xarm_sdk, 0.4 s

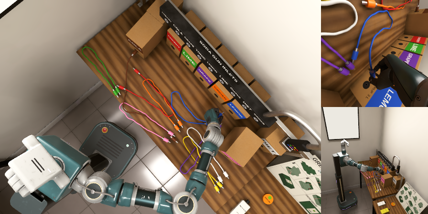R 616 -466 76, 62 -46 -64, 24 89 -40, 4, tips 16 33 124, 15 60 126, 7 45 62, -10 44 56, -22 42 51. Base. Camera 384 -238 1338, 7 4 -100, 56 -83 1
arm.set_servo_cartesian([616.2, -465.8, 76.3, -147.9, 41.1, -172.5])
arm.set_gripper_position(38)
arm.move_thumb(16.2, 33.0, 123.7)
arm.move_index(15.4, 60.0, 126.1)
arm.move_middle(6.9, 44.8, 62.4)
arm.move_ring(-9.9, 43.5, 55.6)
arm.move_little(-22.2, 42.1, 50.9)
base.move(0.0, 0.0, 0.0)

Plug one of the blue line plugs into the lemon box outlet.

arm.set_servo_cartesian([616.1, -465.6, 76.4, -147.8, 41.1, -172.5])
arm.set_gripper_position(0)
arm.move_thumb(14.2, 48.1, 118.7)
arm.move_index(18.5, 41.6, 119.8)
arm.move_middle(6.8, 44.6, 62.6)
arm.move_ring(-10.3, 43.0, 55.7)
arm.move_little(-21.9, 42.1, 51.1)
base.move(0.1, 0.0, 0.0)
